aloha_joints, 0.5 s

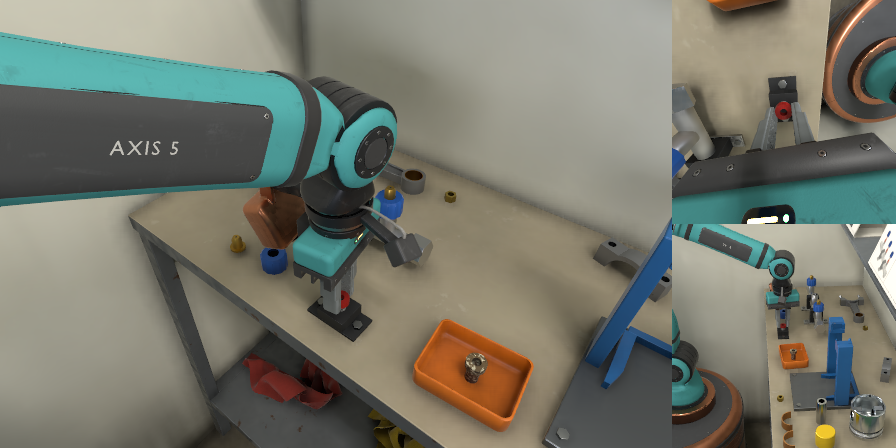R joints 17 -15 129 0 66 -106, 451 -118 43, 0 0 -100, -100 2 0, 22. Camera 135 -295 478, 65 37 -66, 49 -87 -1
[0.295, -0.268, 2.251, 0.002, 1.159, -1.845, 0.20]

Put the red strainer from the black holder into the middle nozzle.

[0.292, -0.283, 2.210, 0.002, 1.215, -1.841, 0.00]
